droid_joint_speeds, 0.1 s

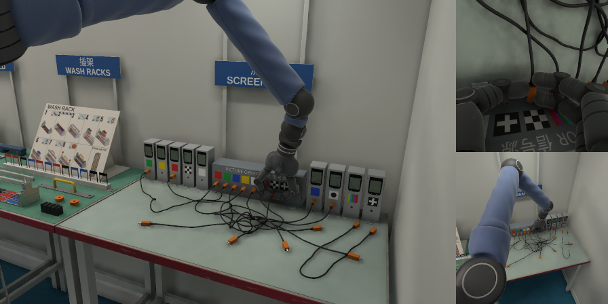R joints 114 43 131 87 48 16 79, 479 -879 38, 21 16 -97, 45 86 24, 4, tips 0 -15 158, 15 9 159, -15 14 160. Torso joints 767. Base. Camera -600 -590 543, 95 -12 -30, -12 -99 2

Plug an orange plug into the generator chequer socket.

[-0.01, 0.01, 0.03, -0.06, -0.01, 0.03, 0.04, 1.00, 0.000, 0.000, 0.000, 0.000, 0.000, 0.000, 0.000, 0.000, 0.000, 0.000, 0.000, 0.000, 0.00]
